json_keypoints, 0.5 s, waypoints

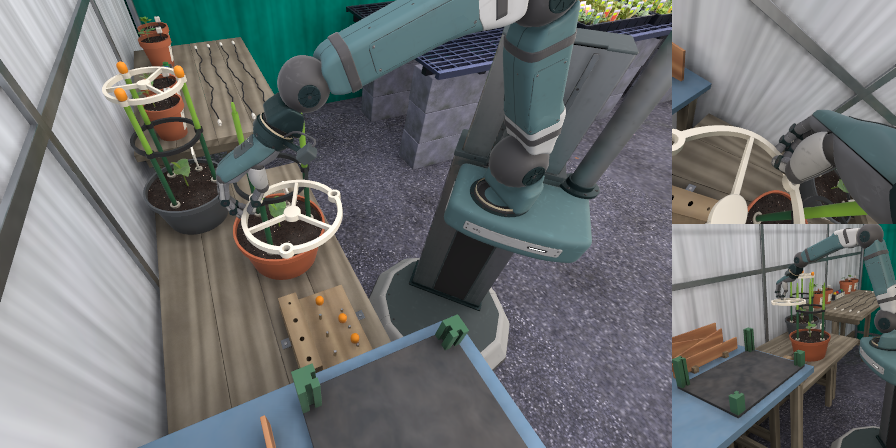R 441 -431 389, 6 3 -100, 56 -83 1, 1, tips 17 44 121, 23 63 124, 6 57 124. Base. Camera 756 -117 813, -61 -28 -74, -42 91 1
{"arm": {"points": [433.3, -435.0, 508.3, 435.2, -422.8, 388.5, 446.8, -439.8, 388.7], "thumb": [17.4, 44.2, 121.2], "index": [22.8, 62.7, 123.9], "middle": [5.9, 56.8, 124.2]}, "base": [0.0, 0.0, 0.000]}

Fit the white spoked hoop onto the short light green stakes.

{"arm": {"points": [350.4, -470.2, 626.2, 353.1, -457.6, 506.4, 361.8, -475.7, 506.4], "thumb": [15.4, 73.7, 103.9], "index": [20.9, 46.9, 117.3], "middle": [4.6, 38.0, 113.3]}}
